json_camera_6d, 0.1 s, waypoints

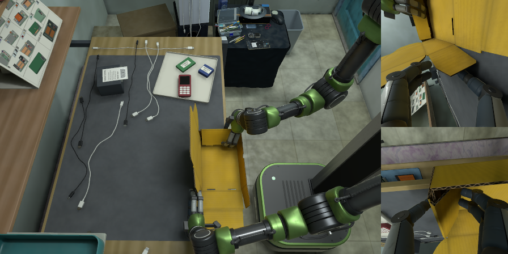R 146 37 1200, -34 51 79, 2 84 -54, 42, tips 0 -24 144, 12 37 144, -12 34 146. L 7 260 1053, -9 -63 77, -21 77 60, 48, tips 0 33 145, 12 -32 146, -12 -32 146. Base. Camera 1890, -1 -51 -86
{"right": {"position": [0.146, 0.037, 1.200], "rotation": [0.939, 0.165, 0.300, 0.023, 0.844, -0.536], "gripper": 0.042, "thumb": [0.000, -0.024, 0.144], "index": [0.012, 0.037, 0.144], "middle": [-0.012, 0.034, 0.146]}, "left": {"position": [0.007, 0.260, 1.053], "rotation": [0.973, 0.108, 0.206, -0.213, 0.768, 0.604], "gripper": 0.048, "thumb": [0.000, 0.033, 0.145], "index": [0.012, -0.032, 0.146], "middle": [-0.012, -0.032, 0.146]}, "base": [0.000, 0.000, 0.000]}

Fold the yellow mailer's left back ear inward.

{"right": {"position": [0.144, 0.040, 1.215], "rotation": [0.943, 0.164, 0.289, 0.008, 0.858, -0.514], "gripper": 0.028, "thumb": [0.000, -0.024, 0.144], "index": [0.012, 0.028, 0.145], "middle": [-0.012, 0.024, 0.145]}, "left": {"position": [0.043, 0.269, 1.046], "rotation": [0.972, 0.111, 0.207, -0.213, 0.792, 0.573], "gripper": 0.048, "thumb": [0.000, 0.033, 0.145], "index": [0.012, -0.033, 0.147], "middle": [-0.012, -0.033, 0.146]}, "base": [0.000, 0.000, -0.001]}
